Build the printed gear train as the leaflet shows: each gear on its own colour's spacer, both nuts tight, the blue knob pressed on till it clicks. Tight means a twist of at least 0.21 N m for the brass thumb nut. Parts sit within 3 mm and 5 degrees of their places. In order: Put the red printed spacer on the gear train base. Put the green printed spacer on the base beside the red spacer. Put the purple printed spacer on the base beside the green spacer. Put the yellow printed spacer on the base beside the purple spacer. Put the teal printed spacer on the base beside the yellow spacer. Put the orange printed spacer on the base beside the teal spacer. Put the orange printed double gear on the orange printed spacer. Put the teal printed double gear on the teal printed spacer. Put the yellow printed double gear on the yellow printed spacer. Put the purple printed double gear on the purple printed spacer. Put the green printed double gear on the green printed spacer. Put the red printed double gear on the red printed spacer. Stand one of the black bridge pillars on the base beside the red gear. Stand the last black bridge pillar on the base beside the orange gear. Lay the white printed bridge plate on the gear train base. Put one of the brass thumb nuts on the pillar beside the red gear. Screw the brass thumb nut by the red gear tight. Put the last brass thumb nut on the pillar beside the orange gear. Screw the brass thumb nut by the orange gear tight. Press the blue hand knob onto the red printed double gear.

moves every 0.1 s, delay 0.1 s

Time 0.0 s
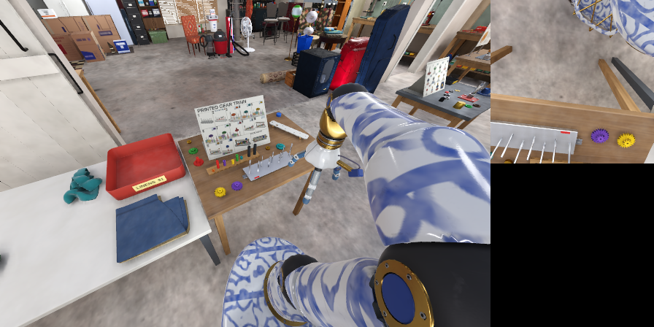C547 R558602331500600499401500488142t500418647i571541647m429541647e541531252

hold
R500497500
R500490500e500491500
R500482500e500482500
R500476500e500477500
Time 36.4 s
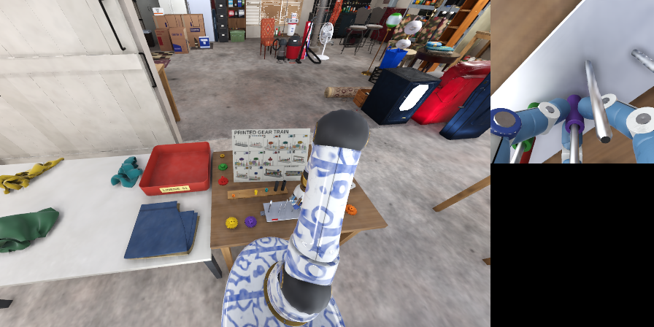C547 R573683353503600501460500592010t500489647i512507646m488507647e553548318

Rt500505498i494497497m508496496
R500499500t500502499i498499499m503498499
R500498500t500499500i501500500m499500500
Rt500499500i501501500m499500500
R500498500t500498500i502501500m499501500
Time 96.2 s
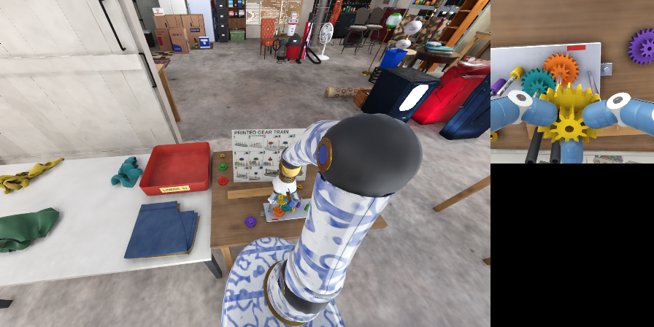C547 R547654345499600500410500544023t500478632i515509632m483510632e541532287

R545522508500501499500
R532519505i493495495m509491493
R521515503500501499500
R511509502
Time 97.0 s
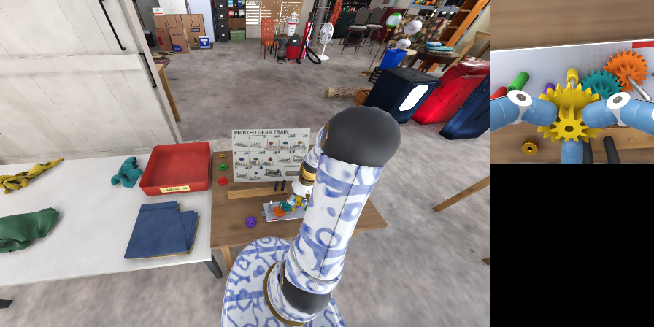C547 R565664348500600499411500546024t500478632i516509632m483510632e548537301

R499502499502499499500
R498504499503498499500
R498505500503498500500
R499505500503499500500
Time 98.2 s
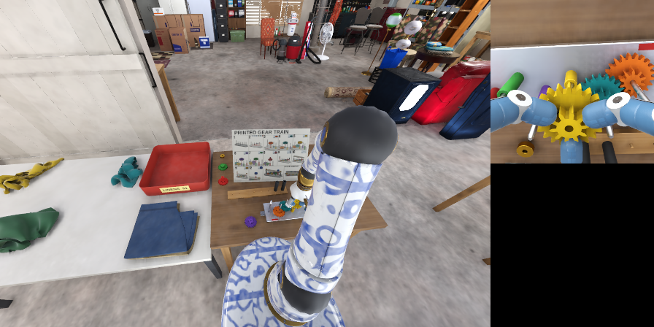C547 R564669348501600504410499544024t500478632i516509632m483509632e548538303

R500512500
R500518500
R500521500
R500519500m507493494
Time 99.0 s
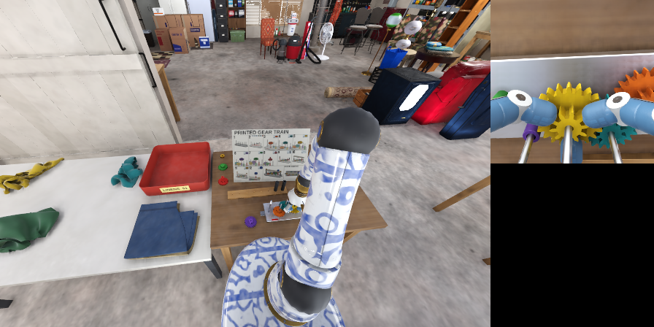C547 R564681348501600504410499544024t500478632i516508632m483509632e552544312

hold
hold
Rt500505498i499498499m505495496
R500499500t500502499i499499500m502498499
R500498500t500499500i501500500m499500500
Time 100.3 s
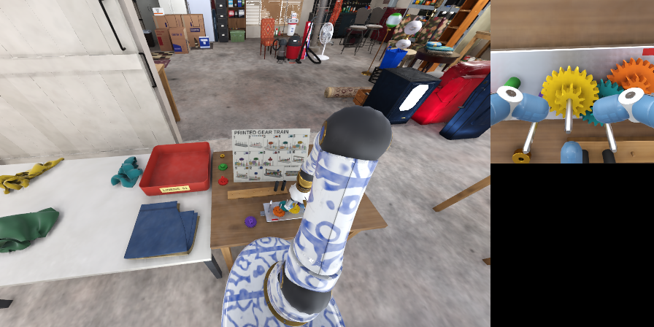C547 R564670348501600503409500542040t500471633i524513632m476514633e549540306

R482470496
R467480493499499501500
R455491490
R447497488
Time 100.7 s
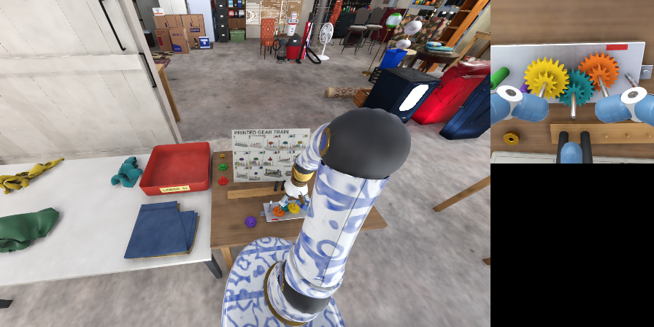C547 R554660345501600502409500541041t500471633i525514632m475514633e544535294

R442501486499499501500
R442507485
R443514486498499501500
R450527488
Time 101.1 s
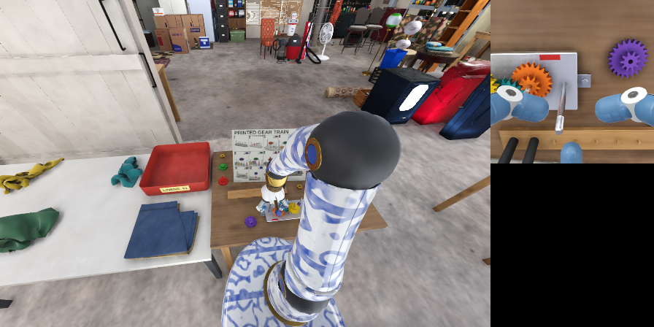C547 R530661339501600502409500540041t500471633i525514632m475514633e538533290

R458538491
R470543493
R481541495499499502500
R489532497
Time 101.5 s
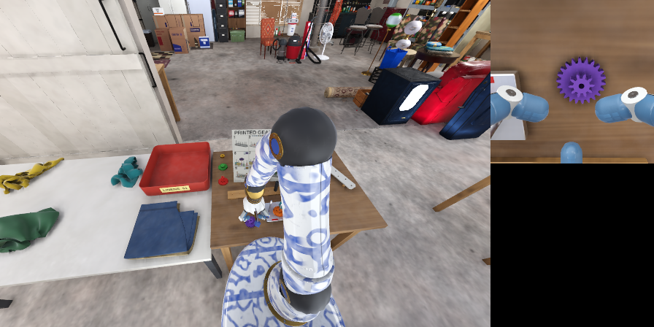C547 R515677335501600500408501540041t500471633i525514632m475514633e528539302

R494521499
R497511499
hold
hold
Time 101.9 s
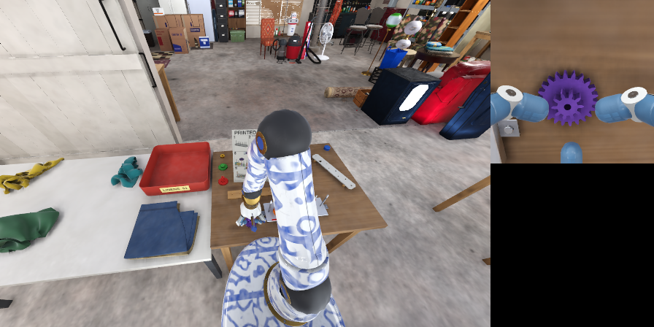C547 R512685335500600499408500539041t500471633i525514632m475514633e523545312

hold
hold
R501508501
R502516501500500499500
R502517501
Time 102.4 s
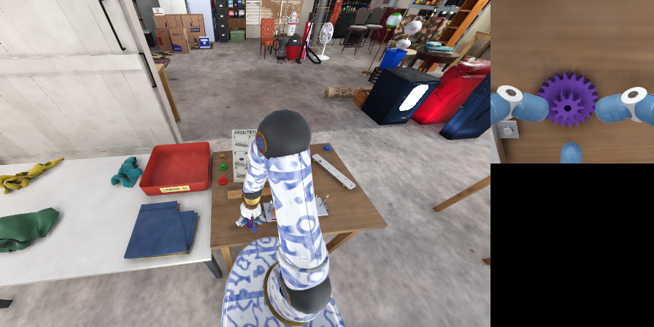C547 R512686335500600499408500539041t500471633i525514632m475514633e523546313

R501512500
R500506499
R500502499
R500500500
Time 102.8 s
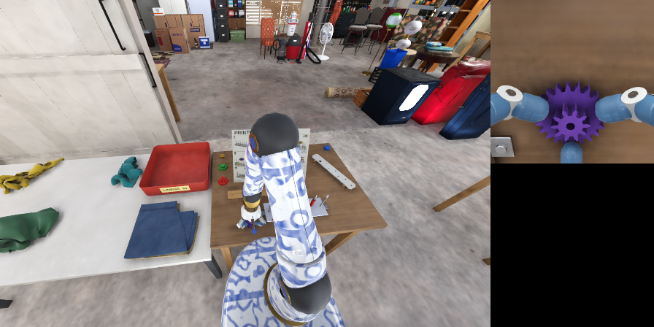C547 R513692335501600499408501539041t500471633i525514632m475514633e520550317

Rm500501500
Rt500504500i498499500m503499500
Rt500506500i496498500m505498500
hold
Rt500503500i496498500m504497500
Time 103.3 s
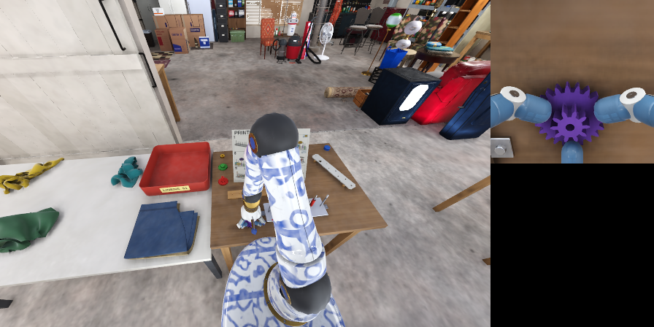C547 R513692335501600499408501539036t500475633i523513632m477513633e520550317

Rt500502500i496498500m504497500
Rt500503500i496498501m504497500
Rt500503500i496498501m505498500
Rt500499500i500499500m501500500
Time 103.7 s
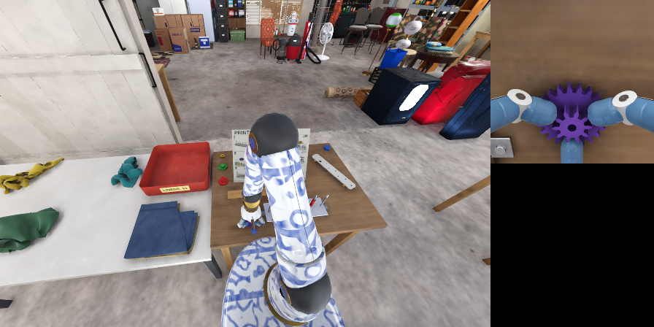C547 R513692335501600499408501539027t500478633i519511633m482510633e520550317

Rt500502498i496497497m505497497
Rt500506496i492495494m508495494
Rt500508495i489494492m510494492
Ri491495494m509494493
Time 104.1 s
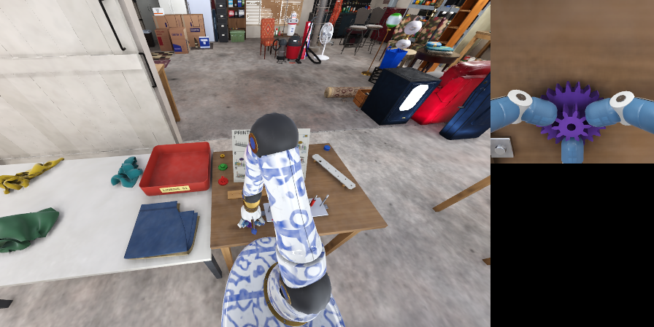C547 R513692335501600499408501539024t500478632i517510632m484510632e520550317

hold
hold
R500495500500504500500
R500489500500508500500
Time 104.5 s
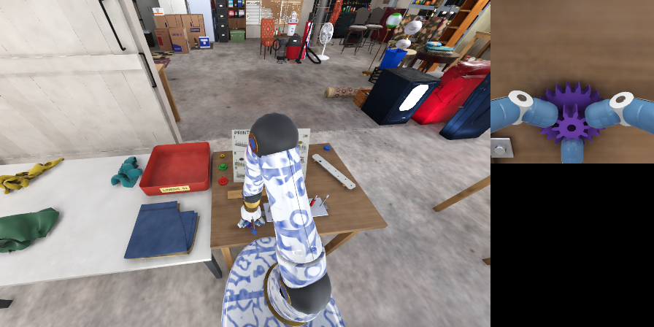C547 R513692335501600499408501539024t500479632i517510632m484509632e520550317

R500483500500510500500
R500478500500511500500
R500472500500511500500
R501467500500510500500e507481468
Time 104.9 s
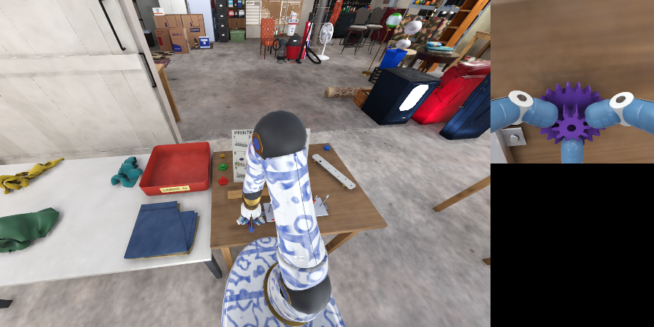C547 R513685335500600500414501551024t500479632i517510632m484509632e522545311

R502461500499510500500
R504457501499511500500
R514455505500511500500
R527457509500510500500
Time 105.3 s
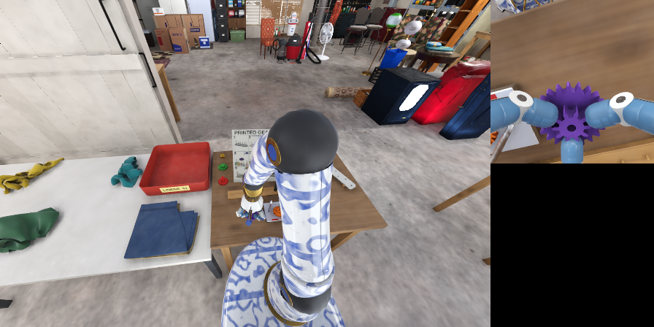C547 R514669335500600499423501564024t500479631i517510632m484509632e527536296

R545469514499510500500
R558484519499511499500
R565494521500511499500
R567499521500511499500t500506497i491493494m509493493
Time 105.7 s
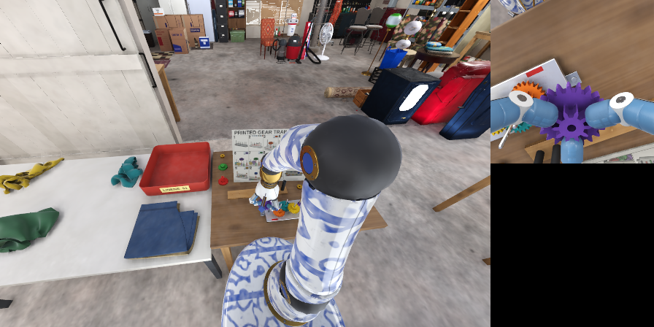C547 R530655341499600499434500575024t500479631i517510632m484509632e536532287

R568503520500511499500
R566508520500510499500
R558514518500510498500
R547518514500511498500
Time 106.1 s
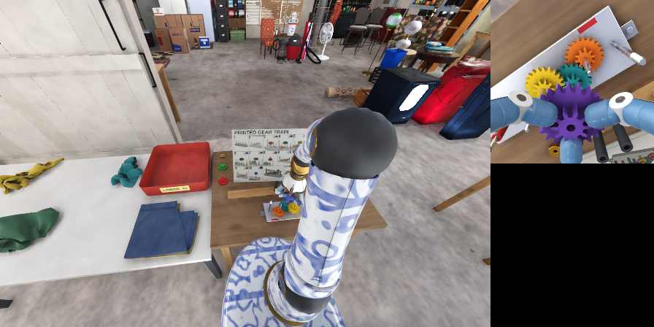C547 R558656349498600499447500585024t500479632i517510632m483509632e541535296

R533517510500511499500
R521514506501510499500
R511508503501506499500
hold
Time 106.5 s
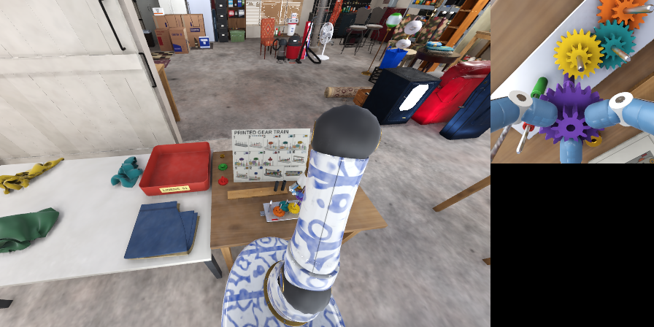C547 R572663354499600499461501592024t500478632i517510632m483508632e546540307

hold
hold
R500501500
R500503500
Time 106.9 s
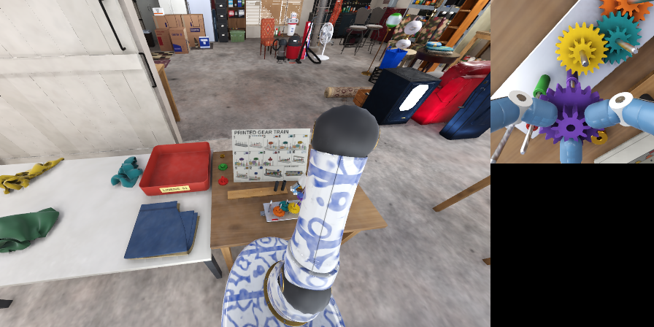C547 R573664354500600499462500593024t500478632i517510632m483508632e546540307

R499504500501500500500
R499505500i492493494
R499505500501499500500
R500505501
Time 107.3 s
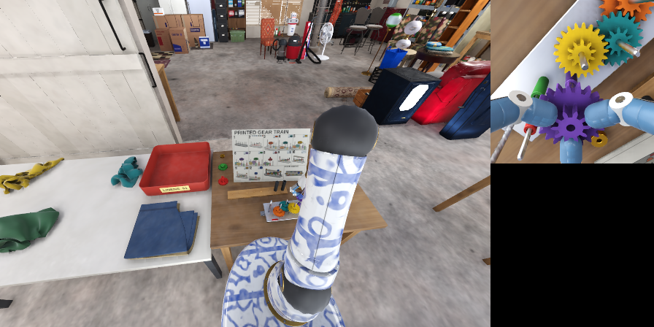C547 R573666354500600500462500593024t500478632i517510632m483508632e547541308

R500505501
R500506500
R500506500
hold
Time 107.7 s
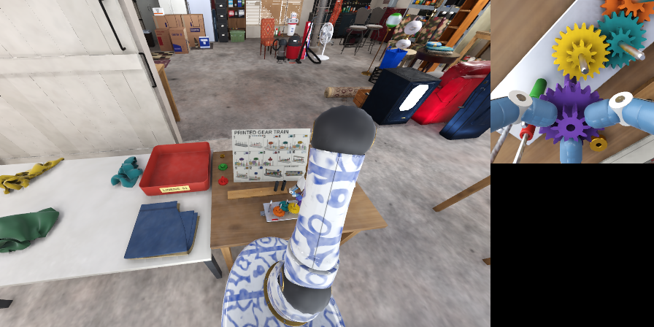C547 R573668354500600501462499592024t500478632i517510632m483508632e547542310

R500501500
hold
hold
R500507500
R500515500
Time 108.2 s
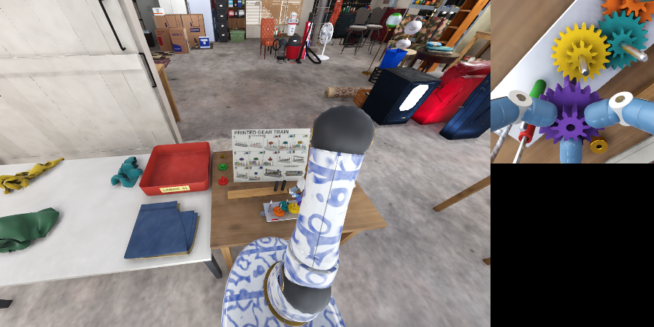C547 R573669354499600501462499592024t500478632i517510632m484508632e547542311

R500520500i492492494m509495494
R500519499
R500514499
R500510500
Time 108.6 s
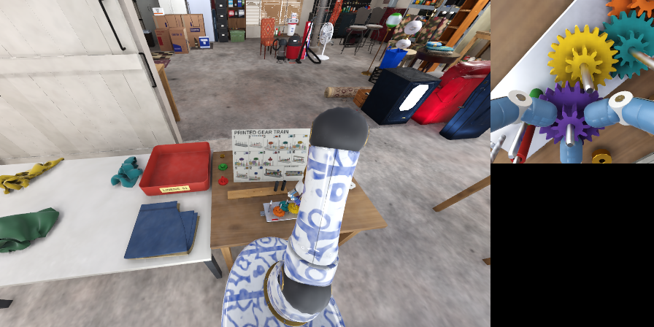C547 R573676354499600500462499592024t500478632i517509632m484509632e549546316

R500505500
hold
hold
hold
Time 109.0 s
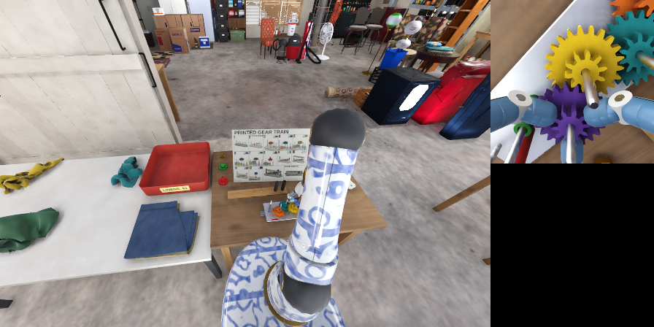C547 R573679354499600501462499592024t500478632i517509632m484509632e550547317

Rt500505498i494495496m506495496
R500499500t500501499i498499499m502498499
R500498500t500499500i501500500m499500500
R500497500t500499500i501501500m499501500
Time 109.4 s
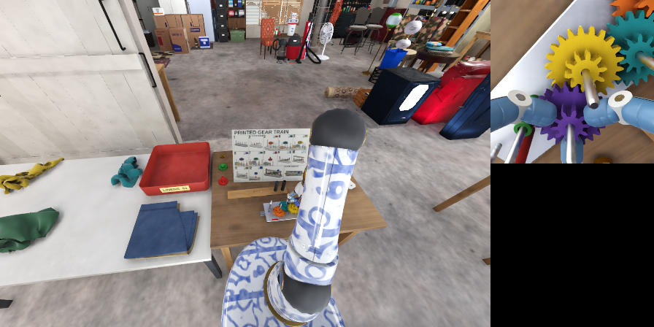C547 R573679354499600501462499592024t500478632i517509632m484509632e550547317

R500495500t500498500i502501500m498501500
R500493500t500498500i502501500m498501500
R500489500t500494500i506503500m493504500e493495494
R500485500t500496500i505504500
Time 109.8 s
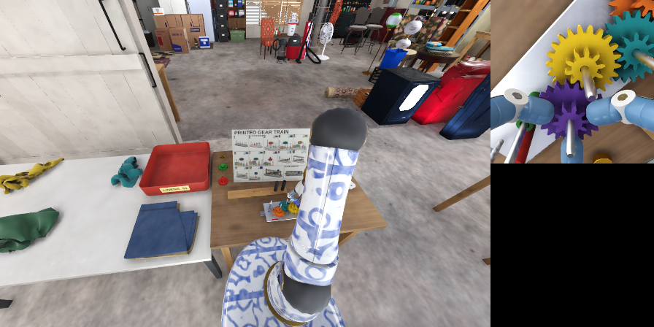C547 R573677354500600501462499592029t500475632i519510632m482510632e550546316

R500481500t500498500
R500479499
R500481499
R500485500
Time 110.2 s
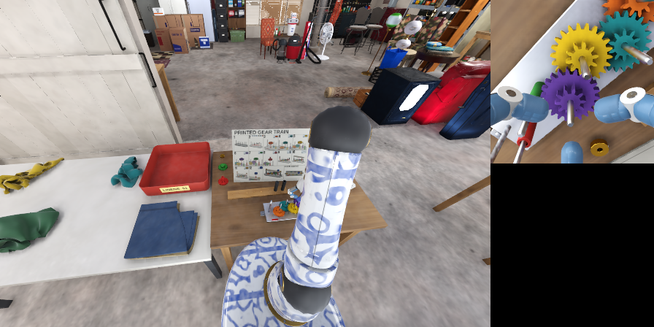C547 R573669354499600501462499592040t500471632i524514632m476514632e547543311

R500491501
hold
hold
hold
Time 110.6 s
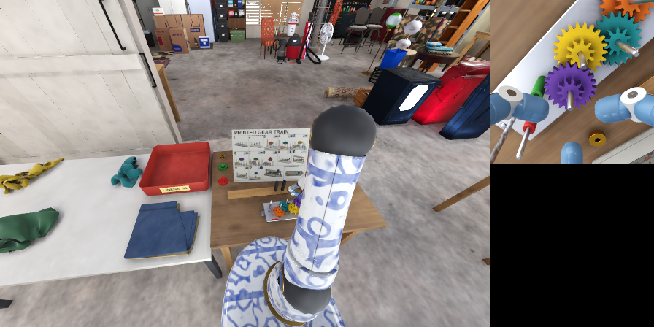C547 R573665354499600501462499592040t500471632i524514632m476514632e546541308

hold
B501501500
B507506500
B516515500
B523522501
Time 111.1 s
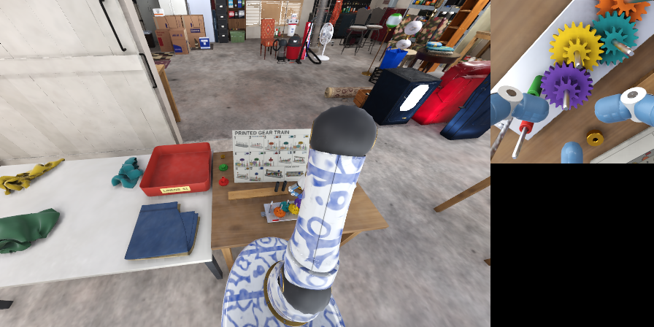C547 R573665355499600501462499592040t500471632i524514632m476514632e546541308

B525524501
B520518500
B510509500
hold
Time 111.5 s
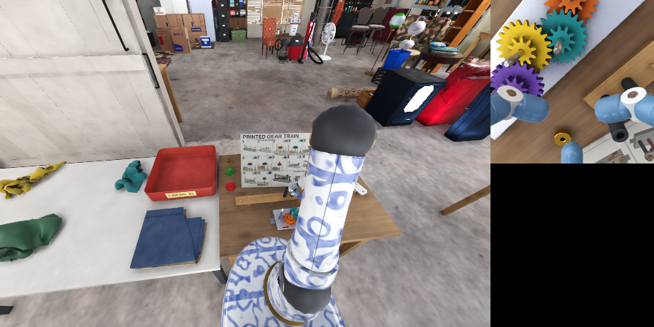C547 R573665354500600501462499592040t500471632i524514632m476514632e547541307

hold
hold
hold
hold
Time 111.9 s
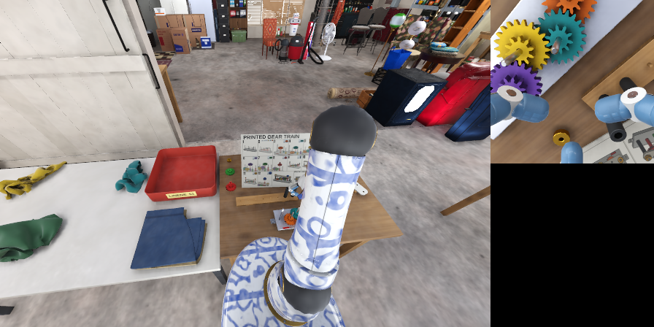C547 R573665354500600501462499592040t500471632i524514632m476514632e546541308

hold
hold
R488501503500496500500
R475502506500492500500
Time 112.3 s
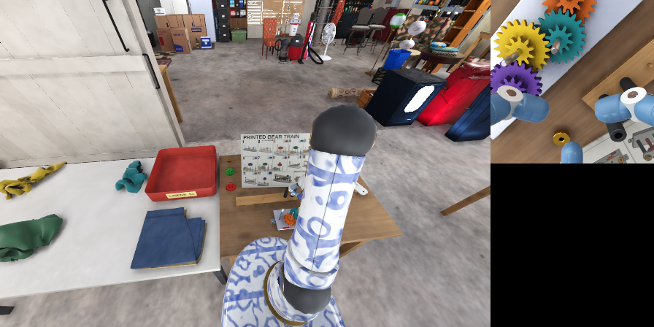C547 R572665355499600501461499592040t500471632i524514632m476514632e546541308

R460504509500491500500
R449505512500491500500
R441506514500490500500
R436507516500490500500
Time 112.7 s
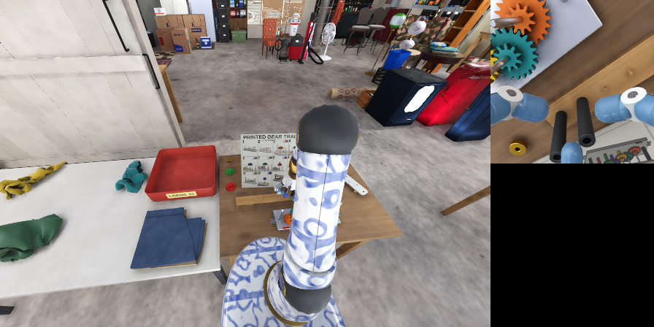C547 R554667359500600501449500586040t500471632i524514632m476514632e540541309

R434507516500491501500
R433507516500491501500
R434507515500490501500
R433507516500490501500
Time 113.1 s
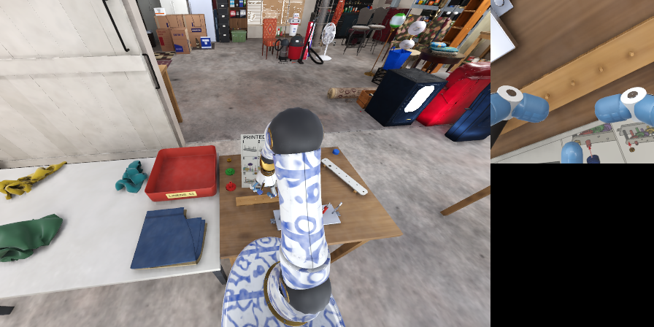C547 R526670366500600500437500578040t500471632i524514632m476514632e528544313

R434506516500491501500
R435506516500491500500e467518509
R434507515501490500500e466520508
R437507518501490501500e470523510
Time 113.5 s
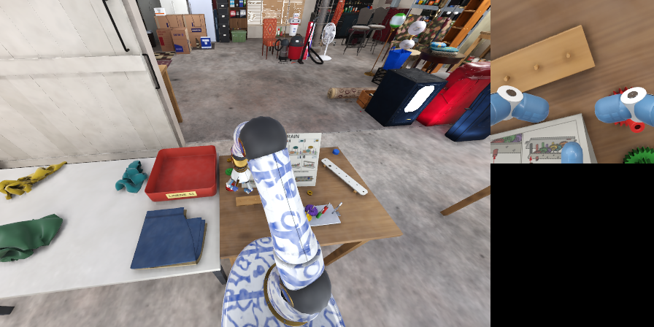C547 R498673372501600499427501568040t500471632i524514632m476514632e515551317

R454508532500491501500
R473508549500491501500
R488509562501491501500
R497510565501491501500
